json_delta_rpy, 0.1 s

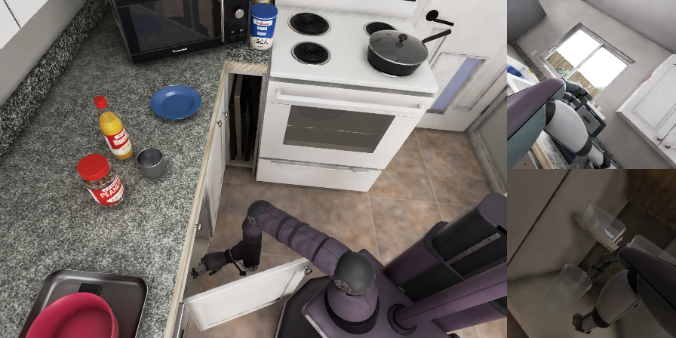R 318 -627 188, 52 -21 -83, 77 -31 56, 70, tips 15 -1 140, 23 85 141, 7 84 140, -9 32 70, -23 32 63. L 536 54 1125, 22 -97 10, -92 -24 -30, 114, tips 15 24 137, 21 -109 141, 4 -109 141, -13 -110 136, -28 -111 118. Camera 484 -218 1632, -42 -41 -81, -76 65 6

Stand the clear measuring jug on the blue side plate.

{"right": {"position": {"x": 4.8, "y": -2.4, "z": -1.6}, "grip": 0.61, "thumb": {"thumb_x": 0.0, "thumb_y": 1.1, "thumb_z": 0.0}, "index": {"index_x": 0.0, "index_y": -1.0, "index_z": 0.0}, "middle": {"middle_x": 0.0, "middle_y": -0.9, "middle_z": 0.0}}}
